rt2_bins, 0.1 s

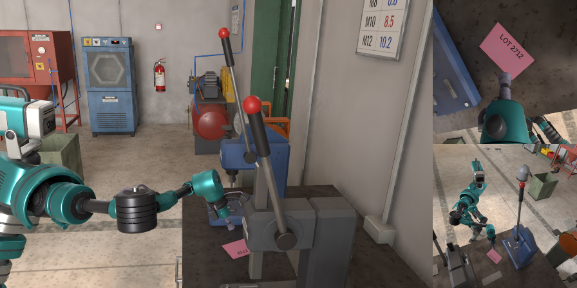R 466 -510 73, 30 -28 -91, -82 -56 -9, 40. Camera -297 -1061 693, 73 59 -33, 64 -77 2

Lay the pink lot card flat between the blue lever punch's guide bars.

0 125 123 122 137 137 127 0
